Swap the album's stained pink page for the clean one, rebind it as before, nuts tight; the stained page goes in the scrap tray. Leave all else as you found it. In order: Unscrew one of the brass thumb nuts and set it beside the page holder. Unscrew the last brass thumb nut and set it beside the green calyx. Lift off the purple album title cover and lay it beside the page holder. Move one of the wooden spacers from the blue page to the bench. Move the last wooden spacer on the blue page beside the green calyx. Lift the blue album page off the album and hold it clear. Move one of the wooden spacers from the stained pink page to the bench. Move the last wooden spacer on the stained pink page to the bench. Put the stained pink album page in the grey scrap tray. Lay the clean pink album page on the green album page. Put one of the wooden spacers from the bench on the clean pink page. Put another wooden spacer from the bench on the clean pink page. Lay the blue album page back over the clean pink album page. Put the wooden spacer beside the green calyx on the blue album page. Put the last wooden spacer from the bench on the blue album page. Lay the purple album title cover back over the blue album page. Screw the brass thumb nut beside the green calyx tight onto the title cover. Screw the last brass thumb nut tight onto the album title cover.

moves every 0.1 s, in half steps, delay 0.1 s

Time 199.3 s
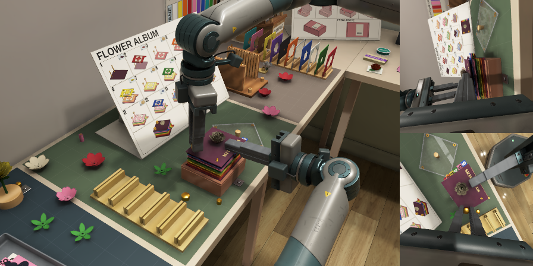C536 R498628413500600500527500404019e568543458 L517629418422516560513599491000e528643308

R500500500
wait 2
R502498501500496500500
R502500501500492500500
R502500501500486500500
R502504501500480500500
R502506501500478500500
R502510501500484500500
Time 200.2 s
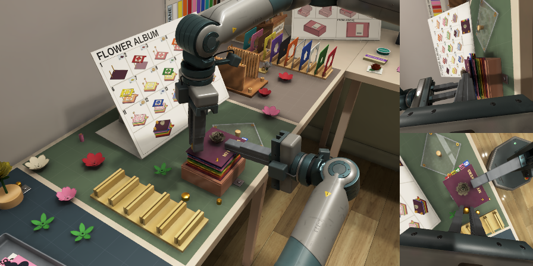C536 R498628413500600500533500406019e568543459 L517629418422516560513599491000e528643308

R502512501500490500500
R501512498
R501498498500500500500 L501498498500500500500
R500496500
hold
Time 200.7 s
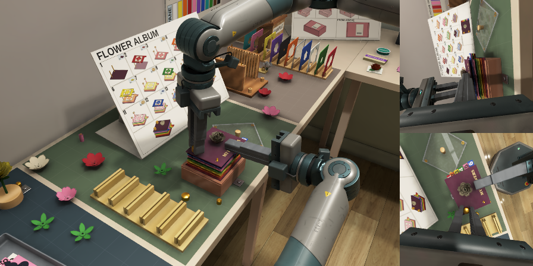C536 R498630414500600500540500408019e568544459 L517629418422515560512599491000e528643308

hold
hold
hold
hold
R501494498
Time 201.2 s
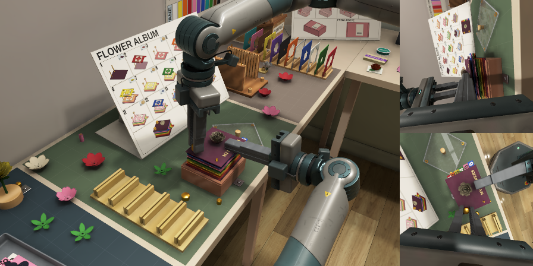C536 R498629414500600500539500408019e568544459 L517629418422515561512599491000e528643308

R501488498
hold
hold
R503496499
hold
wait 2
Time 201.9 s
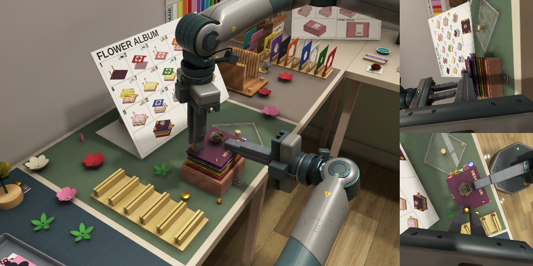C536 R498628414500600500539500408019e568543459 L517629418422515560513599491000e528643308

hold
R501498498500498500500
R501500498500496500500
R502502497502490501500
R500504496502484501500
R500506496502484501500
R501508498
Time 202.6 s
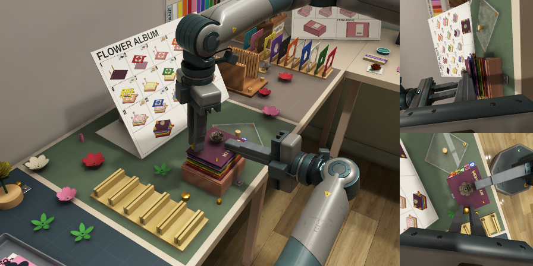C536 R498628414500600500545500411019e568544459 L517629418422515560513599491000e528643308

R501512498500494500500
R501512498
hold
R501504498
R501498498 L501498498500500500500
